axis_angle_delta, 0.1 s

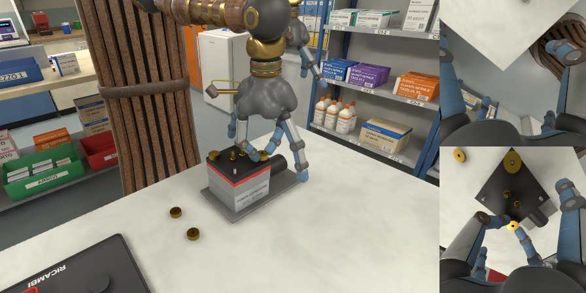R 555 284 139, 0 0 -100, -40 92 0, 20, tips 0 -20 178, 116 0 177, 0 20 178, -115 0 177. L 258 461 199, 0 0 -100, 40 -92 0, 176, tips 0 97 179, 146 0 158, 0 -98 179, -145 0 159. Camera 1040 97 472, -84 15 -52, 21 98 -5

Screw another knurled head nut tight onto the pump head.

right position: 0.0 0.1 0.8; gripper: 0.5; thumb: 0.0 0.9 -0.5; index: 0.0 0.0 0.0; middle: 0.1 -1.2 -0.6; ring: 0.0 0.0 0.0
left position: 0.0 0.0 0.0; rotation: -0.51 0.85 0.13 0.1; gripper: 16.2; thumb: 0.0 -0.4 0.0; index: 0.0 0.0 0.0; middle: 0.0 1.1 0.0; ring: -0.1 0.0 -0.1
